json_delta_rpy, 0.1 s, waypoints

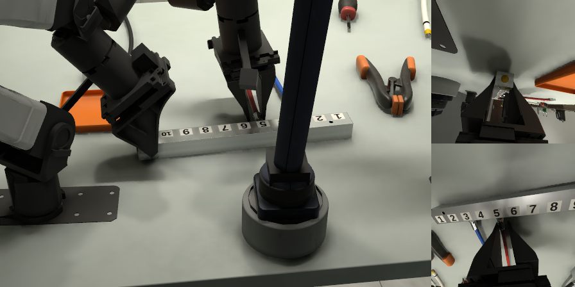R 222 15 22, 3 -12 -99, -15 98 -12, 18. L 165 166 17, 8 -62 -78, 99 12 1, 30. Camera -638 103 578, 82 -3 -58, -4 -100 -1

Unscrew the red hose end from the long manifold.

{"right": {"position": {"x": -1.4, "y": 0.7, "z": -1.2}, "rotation": {"roll": -12.4, "pitch": -1.6, "yaw": 0.7}}, "left": {"position": {"x": 0.1, "y": 1.0, "z": 0.1}, "rotation": {"roll": 0.4, "pitch": -0.1, "yaw": 0.5}, "grip": 0.27}}
